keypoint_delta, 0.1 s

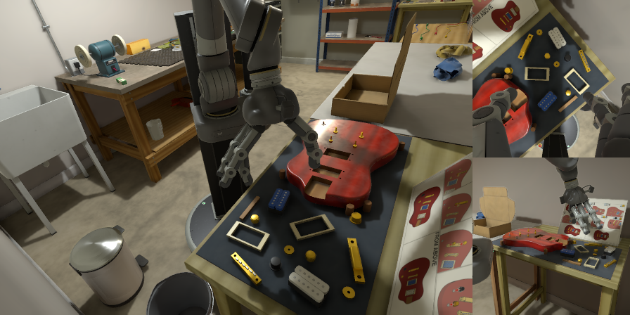R 55 355 449, 9 95 -29, -98 3 -21, 129, tips 0 -78 176, 30 124 157, 0 74 178, -30 124 157. Base. Camera 1386, -7 58 81, 99 11 0

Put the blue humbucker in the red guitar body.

R501500520485496487513504519t500507500i500500500m500488500r500500500 B500500500
